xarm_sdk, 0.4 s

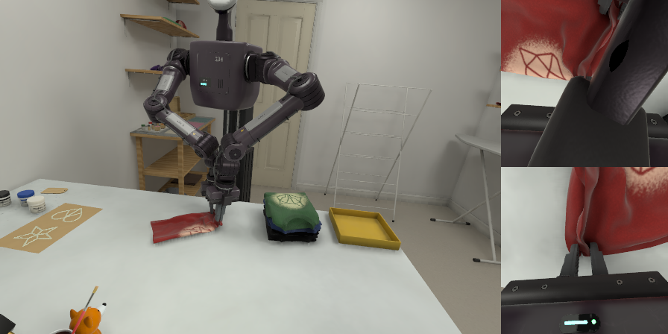R 301 145 14, 6 6 -100, 70 -72 0, 17. L 384 218 47, 2 -12 -99, -84 54 -9, 2. Base. Camera 1079 661 548, -85 -40 -34, -45 89 7
right.set_servo_cartesian([301.5, 145.0, 14.1, -179.9, -5.2, 44.3])
right.set_gripper_position(129)
left.set_servo_cartesian([383.9, 217.5, 46.8, -175.0, -5.1, -123.2])
left.set_gripper_position(16)
base.move(0.0, 0.0, 0.0)

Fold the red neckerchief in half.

right.set_servo_cartesian([304.1, 142.5, 11.4, -179.9, -5.1, 44.3])
right.set_gripper_position(75)
left.set_servo_cartesian([384.1, 217.6, 46.7, -175.0, -5.2, -123.2])
left.set_gripper_position(40)
